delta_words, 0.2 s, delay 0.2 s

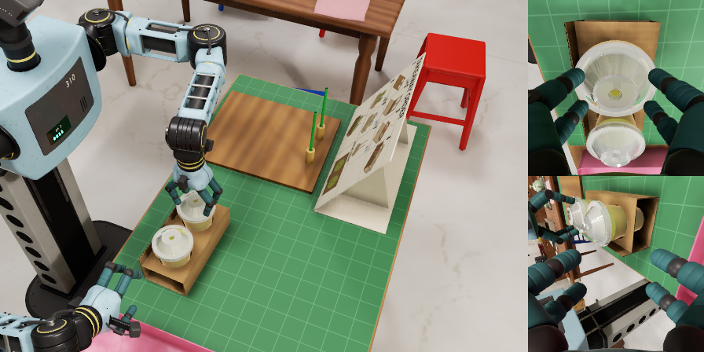R -247 948 501, 30 57 76, -20 82 -54, 59, tips 19 -38 120, 19 38 120, -19 38 120, -19 -38 120. L -140 988 751, -1 100 0, 91 1 -41, 59, tips 19 38 131, 19 -37 131, -19 -37 131, -19 38 131. Base. Camera 1125, 2 77 64, 100 -2 0

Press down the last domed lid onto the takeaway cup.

R right 0t500500500i500500501m500500501r500500500 L down 10 open 2t500501500i500499500m500498500r500500500
